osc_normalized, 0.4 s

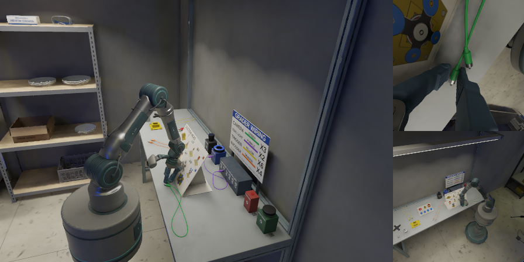R 269 348 14, -26 -9 -96, -84 -47 27, 17. Base. Camera 391 -910 957, 4 90 -43, 100 -3 3

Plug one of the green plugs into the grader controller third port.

[0.008, 0.003, -0.028, -0.035, 0.062, 0.002, 1.00, 0.000, 0.000, 0.000]
